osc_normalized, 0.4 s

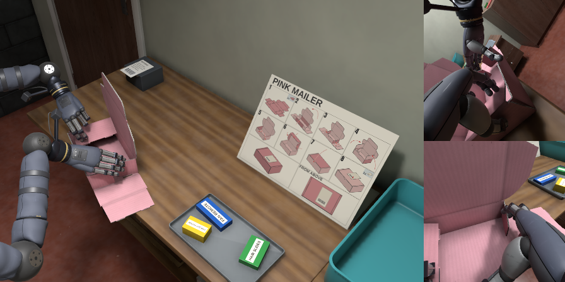R 616 -49 837, 47 31 -83, 53 -85 -1, 96, tips 15 -36 106, 21 128 108, 3 129 109, -13 131 105, -31 125 83. L 647 88 847, 19 -29 -94, 41 89 -20, 50, tips 15 -14 124, 24 -79 126, 6 -79 125, -10 -40 66, -21 -39 60. Base. Camera 160 -929 1750, 55 49 -67, 66 -75 0

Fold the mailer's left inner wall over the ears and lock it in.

[0.009, -0.002, 0.008, -0.003, -0.006, 0.001, -1.00, 0.000, 0.000, 0.000, 0.000, 0.015, -0.009, 0.000, 0.000, 0.000, 0.000, 0.000, 0.000, 0.000, 0.000, 0.000, 0.009, 0.007, -0.011, 0.017, -0.023, 0.014, 0.05, -0.001, 0.008, 0.000, 0.000, 0.007, -0.006, 0.000, 0.032, 0.000, 0.000, 0.000, 0.000, 0.000, 0.000, 0.000, 0.000, 0.000, 0.000]
